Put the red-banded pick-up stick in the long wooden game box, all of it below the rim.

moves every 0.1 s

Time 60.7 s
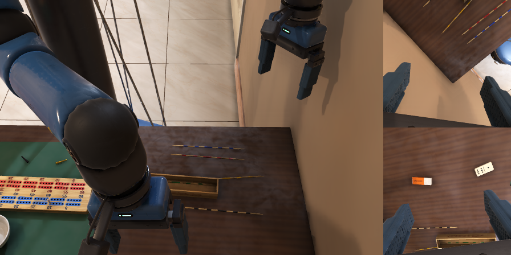C553 R483635295514598484401515504094e424594364 L543630375497598480440514579094e496598444

R500500500500500500460
R501502507501504498460
R503506519502511494460
R504509526503515492500
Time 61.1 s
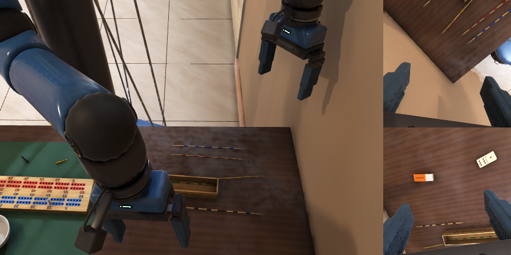C553 R484637299517597485403519513094e422595367 L543630375497598480440514579094e496598444

R504510528504516492500
R505510529505516492463
R505511529506516493500
R505512529506516493500
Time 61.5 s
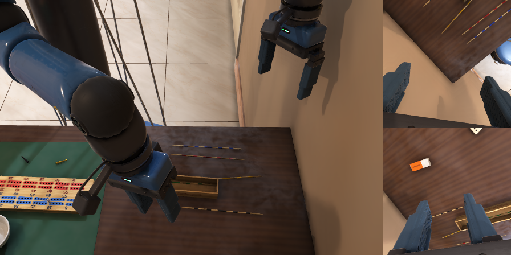C553 R486641312524596486412528538044e415598375 L543630375497598480440514579094e496598444

R505513529505515492500
R504513529506515492500
R504512530507515492500
R505513530507515493500
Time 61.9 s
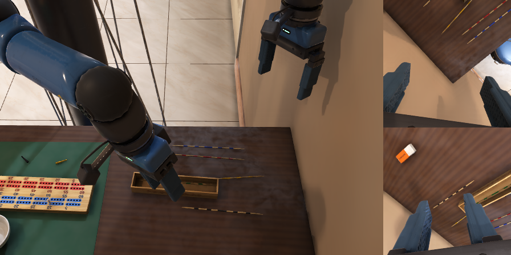C553 R488648327533594489430533563044e408600383 L543630375497598480440514579094e496598444

R505514529507515493500
R505514529507515493500
R505513528507515493500
R504514528508515493500
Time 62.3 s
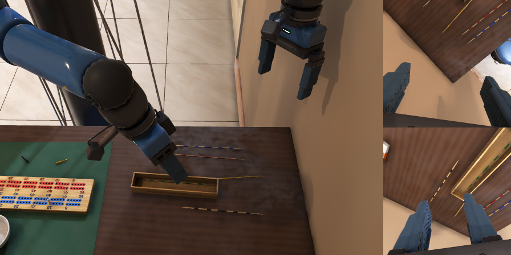C553 R490654340541591490450531581044e401600389 L543630375497598480440514579094e496598444

R504514528508514493500
R504514528509514492500
R504515528509514492500
R505515528509514493500
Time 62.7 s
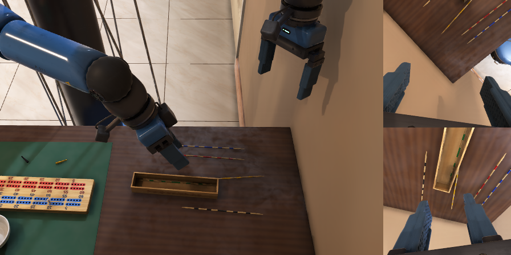C553 R492661352549587492473524593044e394600393 L543630375497598480440514579094e496598444

R505516528510514494500
R504515527510514494500
R503515526510514493500
R504513524511513493500
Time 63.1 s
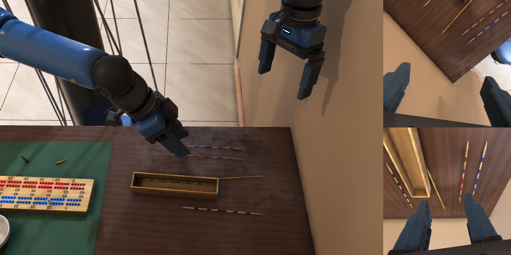C553 R494667363554584493494512599044e389599393 L543630375497598480440514579094e496598444

R504513522511513494500
R502509515508510495500
R501503507
hold
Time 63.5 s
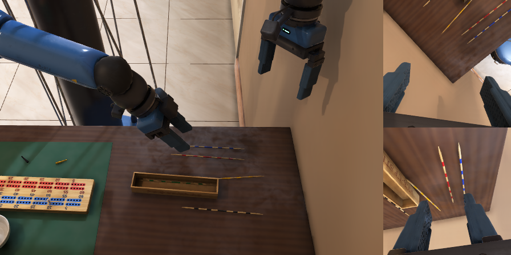C553 R495671370559580495508500600044e387599393 L543630375497598480440514579094e496598444

hold
hold
hold
R509502499500500500476
R519504498
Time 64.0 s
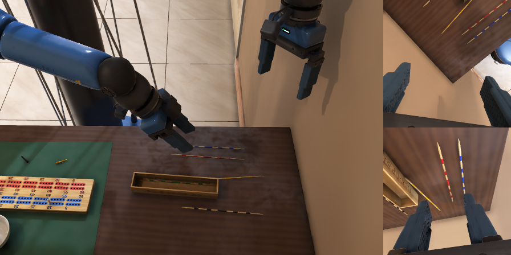C553 R498672369559580495508500600044e389599392 L543630375497598480440514579094e496598444

R522505498
R521506499
R521507499
R520508499
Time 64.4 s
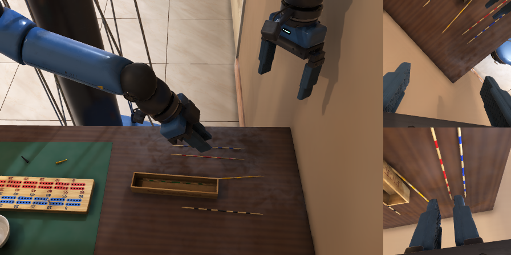C553 R508675369559581495508500600020e399600390 L543630375497598480440514579094e496598444

R519509499
R518510499
R517512499
R515515499
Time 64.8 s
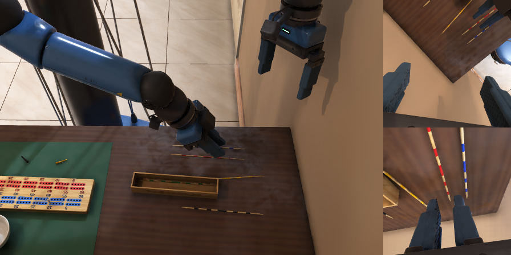C553 R516680368559580495508500600020e409600387 L543630375497598480440514579094e496598444

R511515499
R507514500
R503511500
R500509500
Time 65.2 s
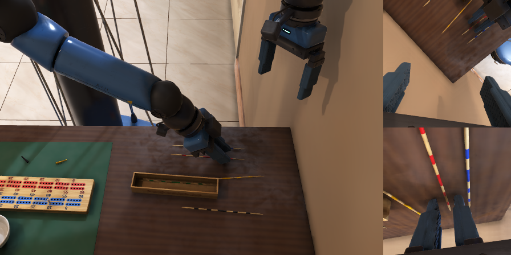C553 R519686368559580495508500600020e416599386 L543630375497598480440514579094e496598444

hold
R500501500
hold
hold
R500501500500500500480
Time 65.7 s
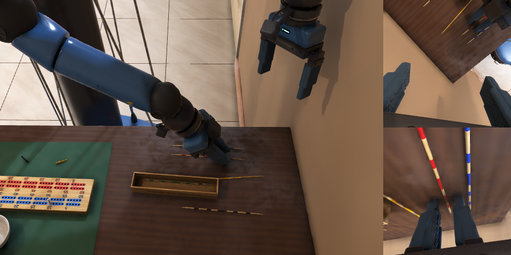C553 R518687368559581495508500600020e416599386 L543630375497598480440514579094e496598444

hold
hold
hold
hold
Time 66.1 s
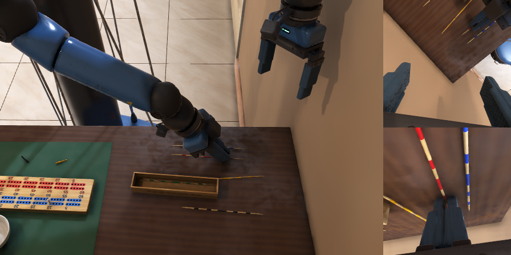C553 R518687368559580495508500600002e416599386 L543630375497598480440514579094e496598444

hold
R500496499
R500486500
R497476496
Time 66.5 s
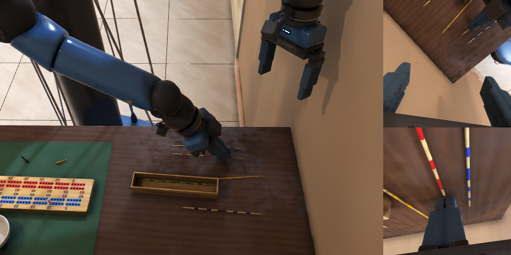C553 R519684368559581495508500600001e415599386 L543630375497598480440514579094e496598444

R490470489
R489475489
R495488495
hold
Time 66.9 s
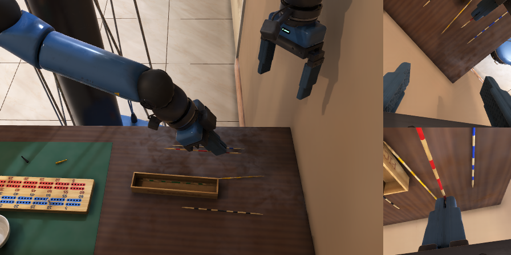C553 R515674364559580495508500600001e408600387 L543630375497598480440514579094e496598444

hold
hold
hold
R490491489
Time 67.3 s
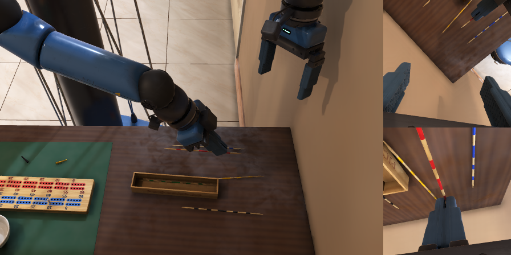C553 R515675364559581495508500600001e408600387 L543630375497598480440514579094e496598444

R480483478
R474485473 L499499500
R473492471
R476500473
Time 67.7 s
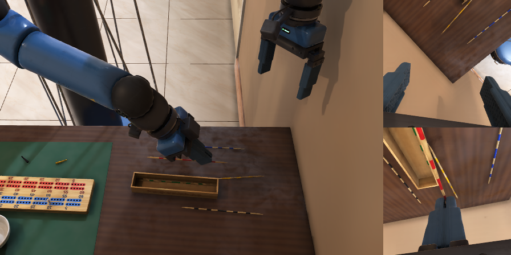C553 R505669353559580495508500600001e401600389 L543630375497598480440514579094e496598444

R482505479
R490504488
R497501496500500500500
hold
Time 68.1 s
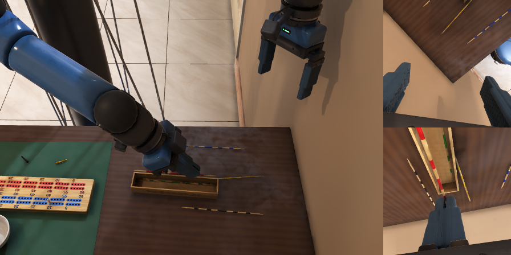C553 R500670347559580495508500600001e400600390 L543630375497598480440514579094e496598444

hold
R499515500500500498500
R498529500499501496500
R499525500499501497500
